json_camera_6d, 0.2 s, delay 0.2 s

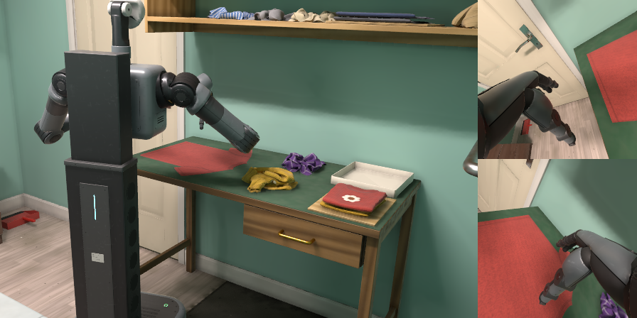R -148 -157 2119, -3 95 30, 24 -28 93, 96, tips 17 -13 122, 29 106 123, 6 107 125, -18 107 121. L -509 -192 2203, -4 96 29, -24 27 -93, 96, tips 17 13 122, 29 -106 123, 6 -107 125, -18 -107 121. Base. Camera 637, 3 -96 -29
{"right": {"position": [-0.148, -0.157, 2.119], "rotation": [-0.971, -0.097, 0.217, 0.236, -0.285, 0.929], "gripper": 0.096, "thumb": [0.017, -0.013, 0.122], "index": [0.029, 0.106, 0.123], "middle": [0.006, 0.107, 0.125], "ring": [-0.018, 0.107, 0.121]}, "left": {"position": [-0.509, -0.192, 2.203], "rotation": [0.970, 0.105, -0.221, -0.242, 0.274, -0.931], "gripper": 0.096, "thumb": [0.017, 0.013, 0.122], "index": [0.029, -0.106, 0.123], "middle": [0.006, -0.107, 0.125], "ring": [-0.018, -0.107, 0.121]}, "base": [0.000, 0.000, 0.000]}

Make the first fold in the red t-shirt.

{"right": {"position": [-0.150, -0.158, 2.119], "rotation": [-0.971, -0.095, 0.217, 0.236, -0.286, 0.929], "gripper": 0.096, "thumb": [0.017, -0.013, 0.122], "index": [0.029, 0.106, 0.124], "middle": [0.006, 0.107, 0.125], "ring": [-0.018, 0.107, 0.121]}, "left": {"position": [-0.511, -0.192, 2.202], "rotation": [0.970, 0.104, -0.221, -0.242, 0.276, -0.930], "gripper": 0.096, "thumb": [0.017, 0.013, 0.122], "index": [0.029, -0.106, 0.123], "middle": [0.006, -0.107, 0.125], "ring": [-0.018, -0.107, 0.121]}, "base": [0.000, 0.000, -0.161]}
